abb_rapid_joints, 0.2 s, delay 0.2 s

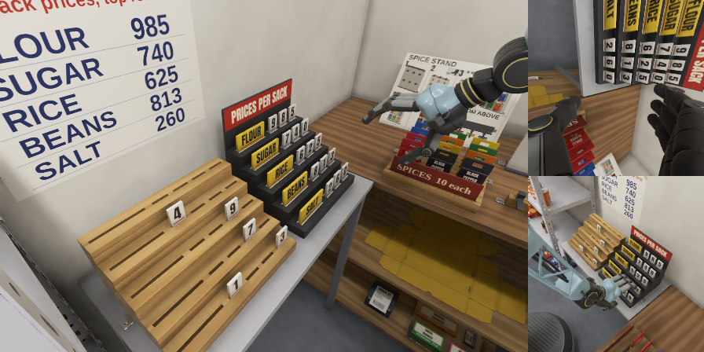R joints 93 43 24 127 -70 -20 10, 386 -527 1005, 62 -17 -76, 73 -22 65, 122, tips 0 -73 177, 30 72 179, 0 72 179, -30 72 179. Torso joints 658. Camera 456 196 1364, 29 -74 -61, -93 -37 1
MoveAbsJ [93.3,42.8,24.4,126.6,-69.5,-19.9,10.3], vmax, fine, tool0;
g_MoveTo 122.3;
Set_thumb [0.0,-73.5,176.7];
Set_index [30.3,72.1,178.7];
Set_middle [0.0,72.2,178.6];
Set_ring [-30.3,72.1,178.6];
Set_torso [658.0];

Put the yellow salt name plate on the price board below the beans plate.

MoveAbsJ [93.1,42.9,24.3,126.7,-69.0,-20.0,9.9], vmax, fine, tool0;
g_MoveTo 144.4;
Set_thumb [0.0,-86.1,175.7];
Set_index [30.3,82.3,177.8];
Set_middle [0.0,82.2,178.6];
Set_ring [-30.3,82.1,178.6];
